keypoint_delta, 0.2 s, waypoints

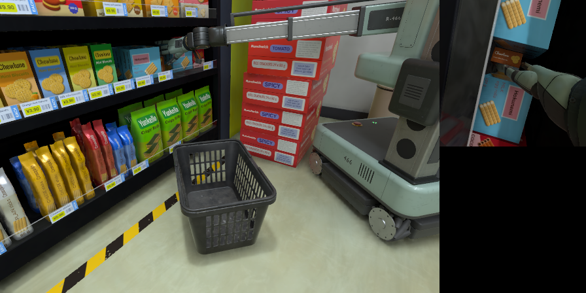R -202 144 1247, -9 38 92, -99 -9 -6, 49, tips 69 88 87, 31 147 92, 6 157 97, -23 148 94. Camera 707, 0 46 89, 100 0 0

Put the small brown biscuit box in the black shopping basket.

R528496488498501499507508498t500500500i506498502m500500500r500500500
